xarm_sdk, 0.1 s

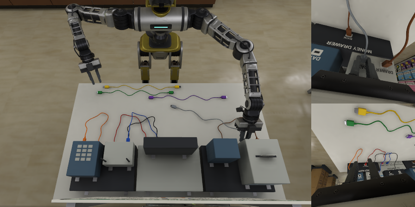R 356 -369 979, 55 20 -81, -34 94 0, 28. L 686 422 937, 58 0 -81, 0 100 0, 17. Base. Camera 933 -19 1864, -44 -1 -90, 0 100 -1
right.set_servo_cartesian([356.4, -368.8, 979.3, -179.7, 36.0, -159.7])
right.set_gripper_position(216)
left.set_servo_cartesian([686.3, 421.9, 937.1, 179.7, 35.8, 179.7])
left.set_gripper_position(131)
base.move(0.0, 0.0, 0.0)

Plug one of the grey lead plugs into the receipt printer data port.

right.set_servo_cartesian([357.1, -368.6, 979.1, -179.7, 36.0, -159.7])
left.set_servo_cartesian([687.0, 421.9, 936.2, 179.7, 36.7, 179.6])
left.set_gripper_position(212)
base.move(0.3, 0.0, 0.0)
